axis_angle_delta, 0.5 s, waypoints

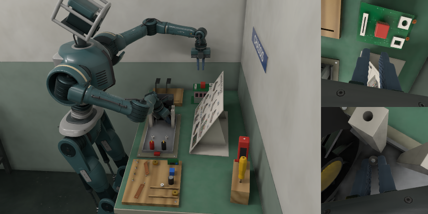R 374 180 16, 31 37 -88, 78 -63 0, 12. L 514 478 216, 2 1 -100, 99 12 2, 16. Base. Camera 731 -1267 995, -23 83 -51, 97 24 -4

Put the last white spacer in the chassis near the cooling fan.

right position: 0.0 0.0 0.7; rotation: -0.52 0.85 0.00 0.5; gripper: 2.7
left position: 0.0 0.0 0.0; rotation: -0.49 -0.29 0.83 0.1
